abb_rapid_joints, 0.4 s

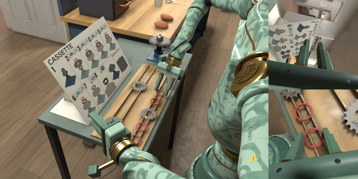R joints 89 44 -122 122 -138 30 15, 367 -67 34, 14 60 -79, 97 -25 -2, 41. L joints 43 99 -77 125 -89 -41 93, 439 354 229, 88 -47 -1, 0 -1 100, 17. Torso joints 367. Base. Camera 152 741 734, 30 -70 -64, -92 -40 1
T_ROB_R: MoveAbsJ [88.6,43.7,-122.1,122.1,-137.9,29.7,14.6], vmax, fine, tool0;
T_ROB_R: g_MoveTo 41.5;
T_ROB_L: MoveAbsJ [42.9,98.6,-76.8,125.0,-88.8,-41.2,92.5], vmax, fine, tool0;
T_ROB_L: g_MoveTo 17.2;
Set_torso [367.4];
Set_base [0.0,0.0,0.0];

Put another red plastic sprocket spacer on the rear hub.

T_ROB_R: MoveAbsJ [95.0,45.2,-124.3,125.5,-134.2,29.8,14.7], vmax, fine, tool0;
T_ROB_R: g_MoveTo 39.0;
T_ROB_L: MoveAbsJ [43.0,99.0,-76.7,125.4,-88.7,-41.1,92.5], vmax, fine, tool0;
Set_torso [365.6];
